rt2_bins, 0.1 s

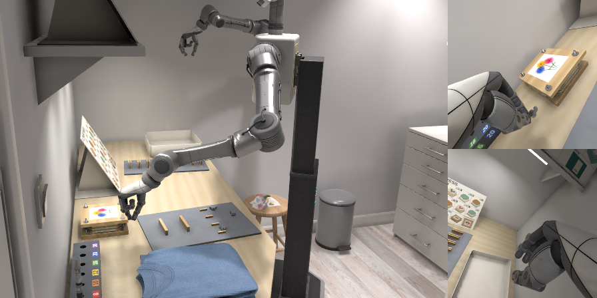R 549 -365 552, 0 -1 -100, 99 17 0, 22, tips 15 32 134, 26 70 136, 7 70 135, -11 43 71. L 421 688 103, 5 2 -100, -99 -16 -5, 0, tips 18 -45 134, 18 -58 135, 7 -49 68, -11 -47 60. Base. Camera -171 1937 772, 21 -93 -30, -97 -23 2

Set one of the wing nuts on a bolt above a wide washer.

0 128 128 128 128 128 128 202 128 128 128 128 128 128 128 128 128 128 128 128 143 128 130 128 126 147 254 128 128 129 128 128 128 128 128 128 128 128 128 128 128 128
